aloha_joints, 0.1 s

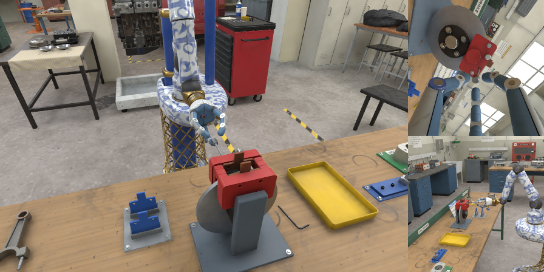R joints 18 25 8 139 -10 -65 0, 603 -50 237, 99 0 -14, 14 0 99, 27, tips 0 -21 146, 19 11 146, -19 11 146. Torso joints 522. Base. Camera 1119 -224 608, -79 23 -56, 28 96 -1
[0.307, 0.430, 0.148, 2.426, -0.181, -1.129, -0.007, 0.19, 0.000, -0.021, 0.146, 0.019, 0.011, 0.146, -0.019, 0.011, 0.146, 0.522, 0.000, 0.000, 0.000]

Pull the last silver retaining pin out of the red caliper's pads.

[0.258, 0.425, 0.172, 2.442, -0.102, -1.139, -0.040, 0.19, 0.000, -0.021, 0.146, 0.018, 0.010, 0.146, -0.019, 0.011, 0.146, 0.522, 0.000, 0.000, 0.000]
